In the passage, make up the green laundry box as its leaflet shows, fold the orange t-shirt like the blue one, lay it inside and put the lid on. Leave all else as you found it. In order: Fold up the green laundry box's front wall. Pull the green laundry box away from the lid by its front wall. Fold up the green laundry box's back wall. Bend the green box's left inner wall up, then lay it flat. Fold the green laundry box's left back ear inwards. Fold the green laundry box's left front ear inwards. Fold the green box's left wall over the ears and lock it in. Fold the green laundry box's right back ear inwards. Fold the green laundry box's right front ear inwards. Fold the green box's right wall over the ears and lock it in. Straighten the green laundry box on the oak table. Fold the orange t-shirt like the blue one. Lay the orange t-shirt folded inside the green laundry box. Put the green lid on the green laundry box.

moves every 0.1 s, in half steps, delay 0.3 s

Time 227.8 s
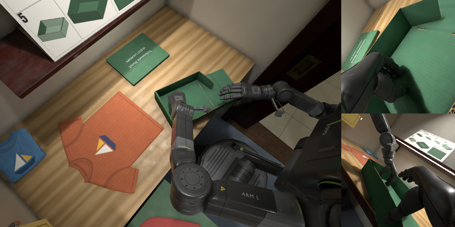C569 R585692342433574500426433500096t515488623i521606624m504606625r487607621l472603603e707691326 L530712342500600501507501400029t514475623i521432625m504429625r487427622l472425610e526625250

R492502514
R492500514
R490500512
R490502512l500501499
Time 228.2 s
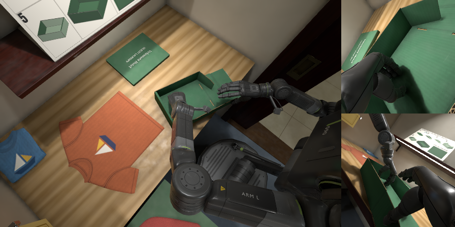C569 R584693344434575498425434500096t515489623i521605624m504606625r487606621l472603603e706692329 L530712342500600501507501400029t514475623i521432625m504430625r487427622l472425610e526625250

R490502512
R490502514t499501500
R490502514t499503501m500499500r500498500l500501500
R490502512t499505501i499500500r500495500l500499500
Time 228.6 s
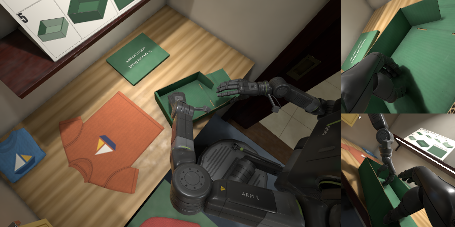C569 R583693346433575498425433500096t516489624i521603625m504604625r487604621l472601604e704692330 L530712342500600501507501400029t514475623i521432625m504430625r487427622l472425610e526625250

R488502512t499510502i500497501m500498500
R488502510t499515503i500494502m500497501
R488502510t500512502i500495501
R488502510t499495499i500501499m500499500r500502500l499503499
